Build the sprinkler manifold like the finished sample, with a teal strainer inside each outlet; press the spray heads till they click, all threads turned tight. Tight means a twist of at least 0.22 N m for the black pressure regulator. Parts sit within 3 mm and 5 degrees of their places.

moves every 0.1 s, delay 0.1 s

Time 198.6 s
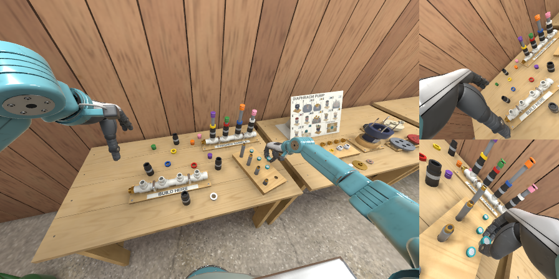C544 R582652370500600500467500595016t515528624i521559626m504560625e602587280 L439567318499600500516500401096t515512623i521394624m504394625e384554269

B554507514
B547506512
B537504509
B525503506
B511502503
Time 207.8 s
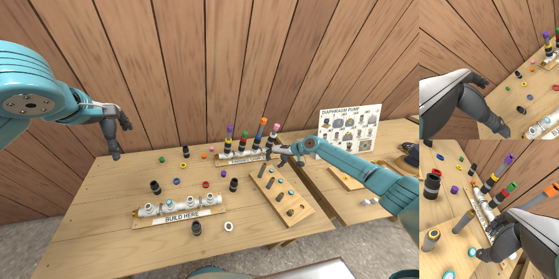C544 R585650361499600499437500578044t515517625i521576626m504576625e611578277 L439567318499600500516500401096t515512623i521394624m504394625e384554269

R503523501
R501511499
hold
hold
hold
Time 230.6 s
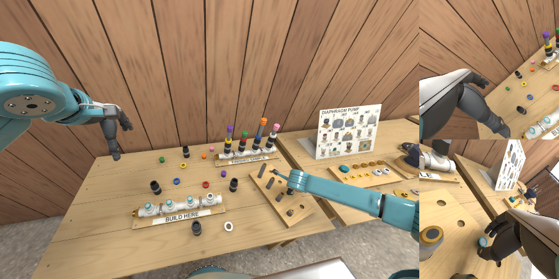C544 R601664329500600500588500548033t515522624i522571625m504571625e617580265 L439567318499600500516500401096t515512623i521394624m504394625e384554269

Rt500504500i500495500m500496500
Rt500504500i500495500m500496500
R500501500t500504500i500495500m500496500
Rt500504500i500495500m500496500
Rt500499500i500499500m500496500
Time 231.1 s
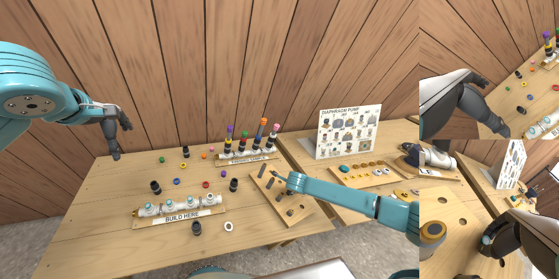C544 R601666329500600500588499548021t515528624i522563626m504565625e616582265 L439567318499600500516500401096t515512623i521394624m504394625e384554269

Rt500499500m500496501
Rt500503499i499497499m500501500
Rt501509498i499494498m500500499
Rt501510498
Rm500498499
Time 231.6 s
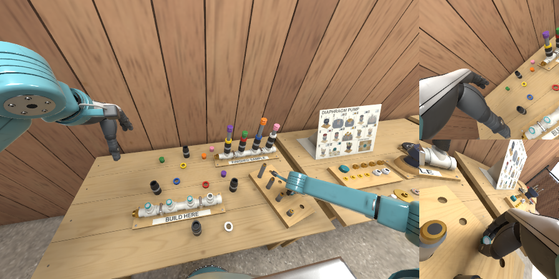C544 R601666329500600500588500548018t515528624i521561625m504563625e616582265 L439567318499600500516500401096t515512623i521394624m504394625e384554269

R500499500t500507498
R500492500
R500483500
R498473499500498500500
R492465499500496500500
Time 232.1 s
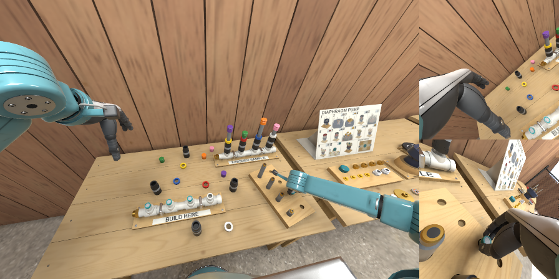C544 R600663329501600500588499548017t515530624i521561625m504563625e617580265 L439567318499600500516500401096t515512623i521394624m504394625e384554269

R481461498500494500500
R469461497500493500500t501508499i500494499m500497499
R458468496500491500500t501509498i500493498e497499509
R451478495500490500500t501510498e490508513
R448486495500490500500e483516515
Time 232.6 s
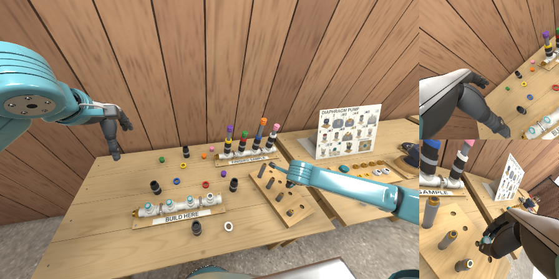C544 R588644328500600501581499558017t515530624i521560625m504563625e620574266 L439567318499600500516500401096t515512623i521394624m504394625e384554269

R446492495499489501500t501511497i499493498m500496499
R445496494499488501500t501507498i499495499m500497499
R445499495500488500500
R445500495500488500500
R445500495500488500500e467519517
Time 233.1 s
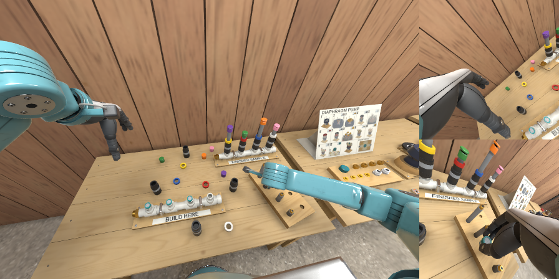C544 R559639325500600500568500574017t515530624i521560626m504563625e608585274 L439567318499600500516500401096t515512623i521394624m504394625e384554269

R445501494500488500500e465516517
R446501494500489500500e463515516
R445501494500489501500e461514514
R445501494500489501500e459512512
R445500495500490501500e457509511
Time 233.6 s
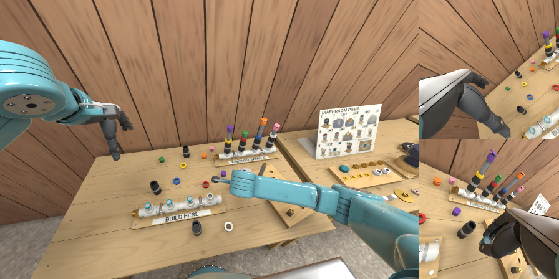C544 R530640322500600501550500586017t515530624i521560626m504563625e588594283 L439567318499600500516500401096t515512623i521394624m504394625e384554269

R447501495500491500500e456507510
R451504495500493500500e458506506
R458507495500495500500t501509498i500494498e464505503
R473511497500497501500t501510498i500493498m500496499
R488512499500498501500
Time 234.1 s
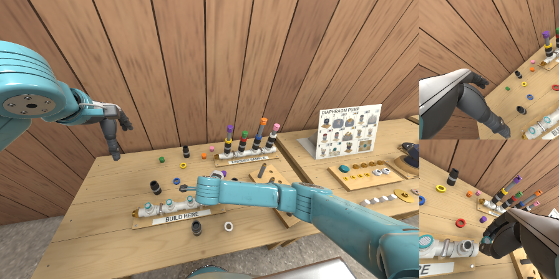C544 R503641320500600500537500593017t515530624i521560626m504563625e566598288 L439567318499600500516500401096t515512623i521394624m504394625e384554269

R497508499t501509498i499494498m500497499
R500503499t501507498i499495498
hold
hold
hold
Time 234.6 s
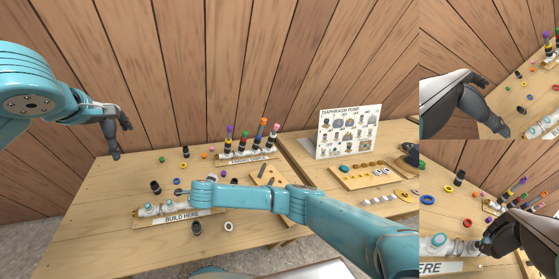C544 R499645319500600500535500594017t515529624i521560625m504562625e563599287 L439567318499600500516500401096t515512623i521394624m504394625e384554269

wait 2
R499502501
R499505502
R499507502500500499500
R499507502
R499508501
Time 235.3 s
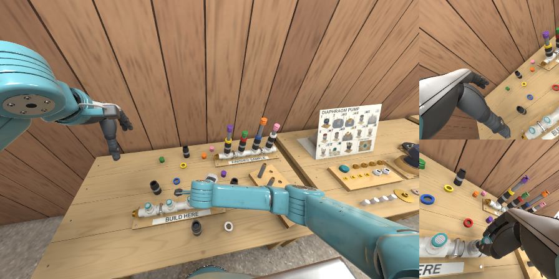C544 R499646320500600500535500594017t515529624i521560625m504562625e563599287 L439567318499600500516500401096t515512623i521394624m504394625e384554269

R500509500
R500509500
R500509500
R500508500
R500506500
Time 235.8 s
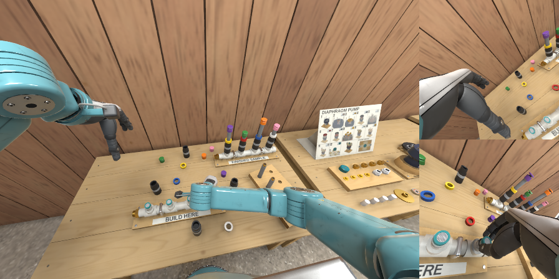C544 R499651320500600500535499593017t515529624i521560625m504562625e562600285 L439567318499600500516500401096t515512623i521394624m504394625e384554269

R500504500
hold
R500500500
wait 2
R500500500500501500500t500504499i500498499m500499499
R500500500500502500500t500501500i500499500m500499500
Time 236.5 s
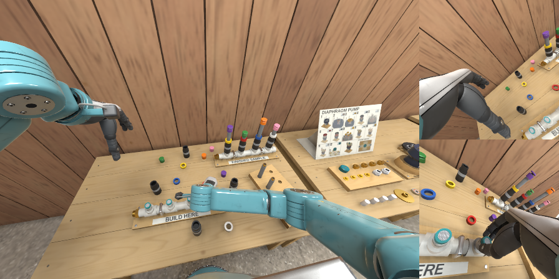C544 R499653320500600500536500593017t515529624i521560625m504562625e562601285 L439567318499600500516500401096t515512623i521394624m504394625e384554269

R500500500500502500500t500499500i500501500m500501500
R500499500500502500500t500498500i500502500m500502500
R500494500t500498500i500502500m500503500
R501488501500501500500t500497500i500503500m500503500
R507483505500501500500t501493500i500510500m500508500
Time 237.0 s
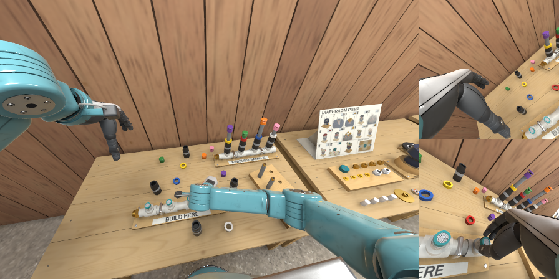C544 R499651320500600500539500592022t514526624i521562625m504565625e561601285 L439567318499600500516500401096t515512623i521394624m504394625e384554269

R515481510500502500500t501488500i500515500m500513500e513491509
R528485517500504500500t501484500i500518500m500517500e523489508
R538491523500505500500t500486500i500515500m500514500e530490505
R543496527500506500500t500492500e533490502
R544499527500506500500e531490501
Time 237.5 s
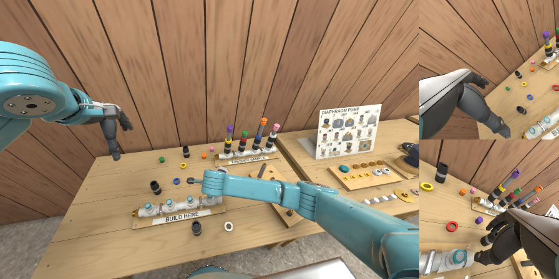C544 R512644329500600500544500590060t515509625i521584626m504584625e571597288 L439567318499600500516500401096t515512623i521394624m504394625e384554269

R541501525500505500500
R535504521500504500500
R522508514500503500500
R510511506
R503507502
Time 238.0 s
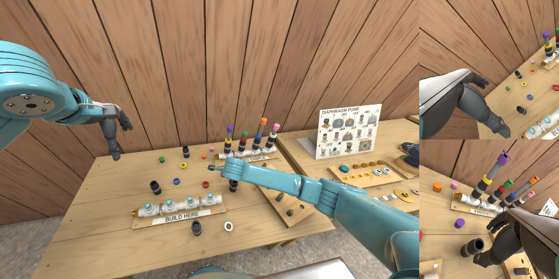C544 R529646339500600500551500586064t515507625i521586626m504586625e583593287 L439567318499600500516500401096t515512623i521394624m504394625e384554269

hold
R500500500
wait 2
R500506500t500505500i500496500m500495500
R500513500
R500520499t500505500i500495500m500495500
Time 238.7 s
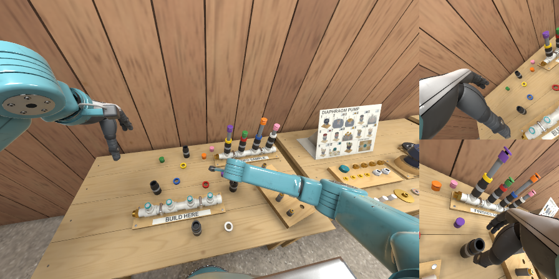C544 R530648339500600500551500586062t515508625i521585626m504585625e584594286 L439567318499600500516500401096t515512623i521394624m504394625e384554269

R500525499t500504500i500495500m500495500
R500527499t500504500i500495500m500495500e494505497
R500525500500500500500t500504500i500495500m500495500
R500519501t500504500i500495500m500495500
R500513500t500504500i500495500m500495500
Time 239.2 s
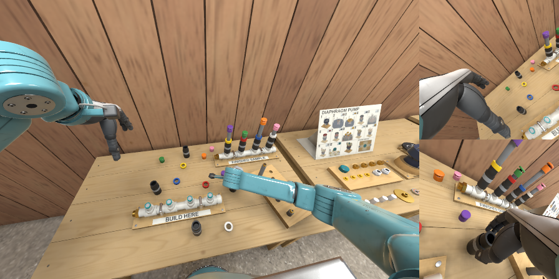C544 R530661339500600500551500586047t515515625i521577626m504576625e581597284 L439567318499600500516500401096t515512623i521394624m504394625e384554269

R500506499t500504500i500494500m500495500
Rt500504500i500494500m500495500
R500500500t500505500i500494500m500495500
Rt500505500i500494500m500495500
Rt500503499i500498499m500500499
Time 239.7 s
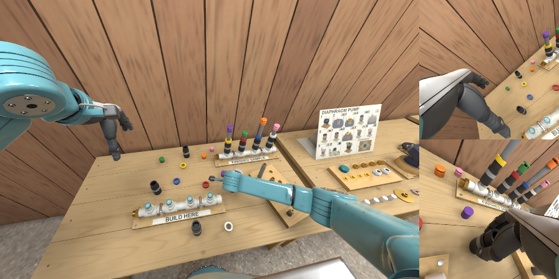C544 R530664339500600500551500586034t515520625i521569626m504569626e580598283 L439567318499600500516500401096t515512623i521394624m504394625e384554269

Rt500509498i500496498m500499499
Rt501514497i500493498m501497499
Rt501514497i499491498
Rm500495499
hold
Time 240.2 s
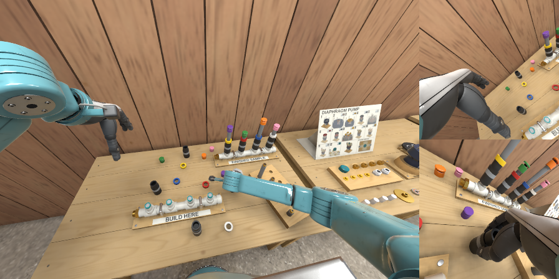C544 R530664339500600500551500586032t515522624i521568625m504569625e580598283 L439567318499600500516500401096t515512623i521394624m504394625e384554269

hold
R500494500500496500500
R499486500500489500500
R498479499500475500500
R497476498500462500500
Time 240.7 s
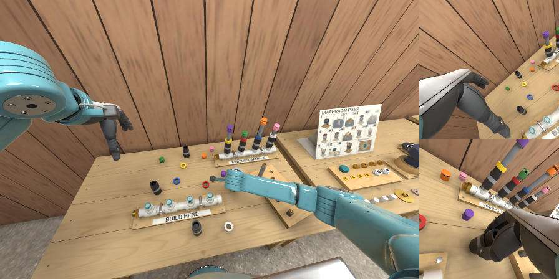C544 R530660339500600500540500591032t515522624i521568625m504569625e583596284 L439567318499600500516500401096t515512623i521394624m504394625e384554269

R495477496500456500500e537472504
R493479495499455500500e533469505
R491482494499455500500e527470505
R490484494499454501500e521470507
R490486493499454501500e514469511
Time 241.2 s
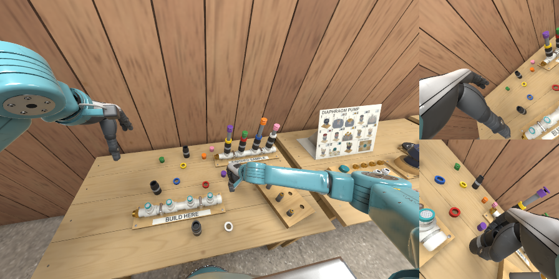C544 R526650336501600500462500592032t515522624i521568625m504569625e599583285 L439567318499600500516500401096t515512623i521394624m504394625e384554269

R490487494499455501500
R490489494499459501500
R491491495500463501500e493470520
R491492496500465500500e489475519
R492492497500466500500
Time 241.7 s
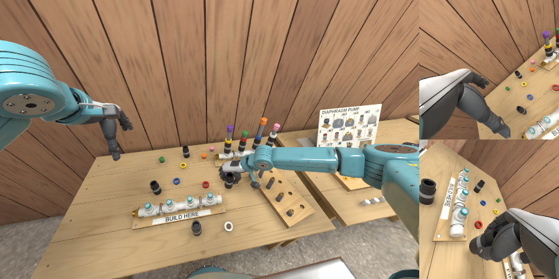C544 R521644333500600500409500541032t515522624i521568625m504569625e602567293 L439567318499600500516500401096t515512623i521394624m504394625e384554269

R491493495500466500500
R489493493500462501500
R487492492499457501500
R486492491499455500500
R486493491500454500500e461502517
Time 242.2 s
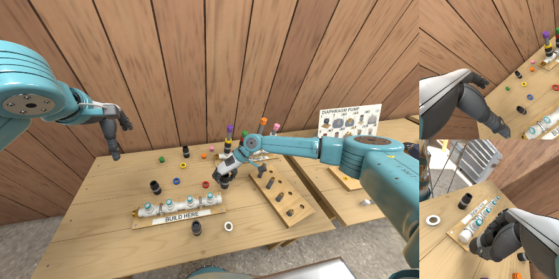C544 R516640330500600499404500472032t515522624i521568625m504569625e593566300 L439567318499600500516500401096t515512623i521394624m504394625e384554269

R486493491500454500500e457499516
R486492491500454500500e454498514
R484492490500455500500e451497512
R484492490500455500500e451495509
R482494488501455500500e451496505
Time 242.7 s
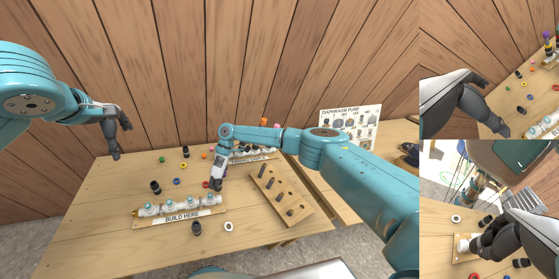C544 R508636325500600499457499410032t515522624i521568625m504569625e570566308 L439567318499600500516500401096t515512623i521394624m504394625e384554269

R480495487501457500500e451495502
R484501489500467499500
R492507494500480499500
R498508498500491500500
R499504500
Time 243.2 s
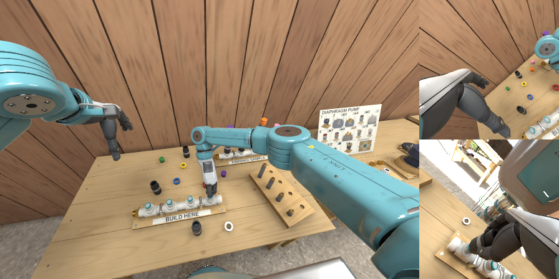C544 R501636320500600499515499401032t515522624i521568625m504569625e548565308 L439567318499600500516500401096t515512623i521394624m504394625e384554269

hold
R500500500
hold
Rm501495498
hold
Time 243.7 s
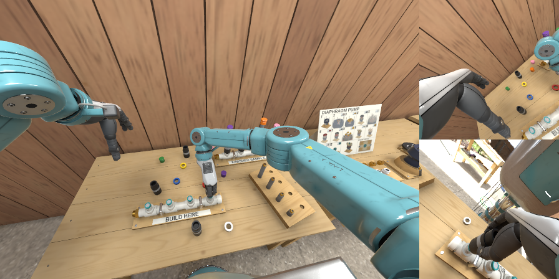C544 R500637320500600500515500401032t515522624i521568625m504569625e547566308 L439567318499600500516500401096t515512623i521394624m504394625e384554269

hold
R500505500499500501500
R501510499499500502500
R501512499
R500511500500500501500
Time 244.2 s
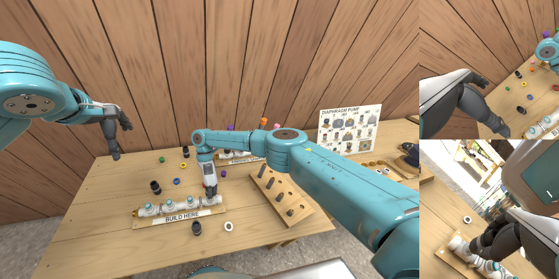C544 R500640320498600499515499401032t515521624i521568625m504568625e547567308 L439567318499600500516500401096t515512623i521394624m504394625e384554269

R499510500
R500509500
R500508500
R500506500500501500500
R500503500500507500500
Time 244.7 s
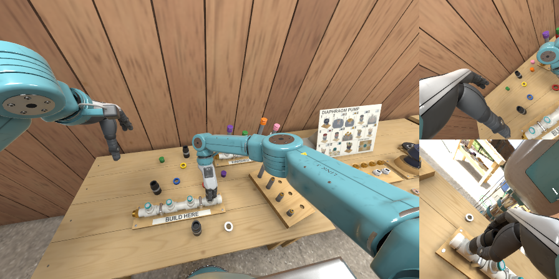C544 R500645320498600498515499401032t515522624i521568625m504569625e545570306 L439567318499600500516500401096t515512623i521394624m504394625e384554269

R500502500500516500500
R499502500500527500500e526500502
R499502500500537500500
R499502500500546501500
R499502500500551501500
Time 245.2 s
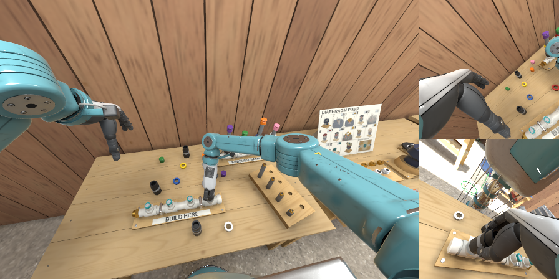C544 R500645320498600500471499404032t516522624i521568625m504569625e555571307 L439567318499600500516500401096t515512623i521394624m504394625e384554269

R499502500500554501500e554501492
R499502500500554500500
R499502501500550500500
R500502501500545501500
R500502501500540501500e521489497
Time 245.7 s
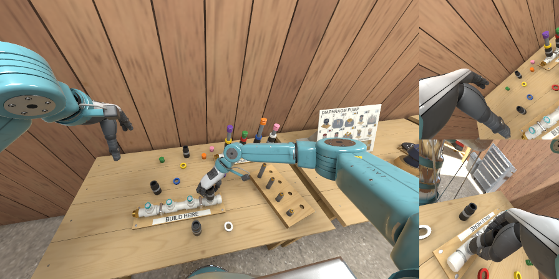C544 R500645320499600503406500466032t516521624i521568625m504568625e581571303 L439567318499600500516500401096t515512623i521394624m504394625e384554269

R499502500500535501500e515496496
R499502500500534501500e515514488
R499502500500535501500
R500502500500534501500
R500501501500531501500
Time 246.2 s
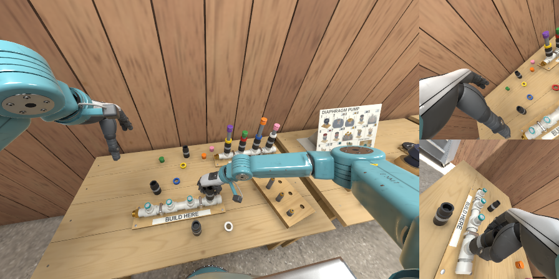C544 R499645319500600503405499530032t515521624i521568625m504568625e589573298 L439567318499600500516500401096t515512623i521394624m504394625e384554269

R500501501500520500500
hold
hold
hold
R500502500500508500500
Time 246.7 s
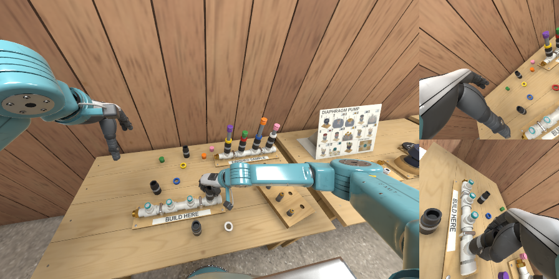C544 R499645320500600503414499551032t515521624i521568625m504568625e590580294 L439567318499600500516500401096t515512623i521394624m504394625e384553269

R500502500500518500500
R499502500500534500500
R499502501500548500500
R499502501501555500500e464534485
R499502501501556500500t503514498i500492498
